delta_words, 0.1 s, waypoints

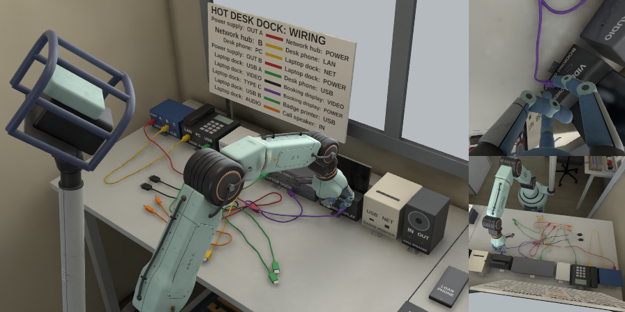R 209 1113 1298, 22 95 22, 62 -31 72, 29, tips 0 28 102, 17 9 147, -17 10 147. Base. Camera 1179, -4 58 81, 100 7 0

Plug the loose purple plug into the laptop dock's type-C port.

R left 54 up 15 away 35 tipaway 1 open 1t500500501i500500500m500500500 B500500500
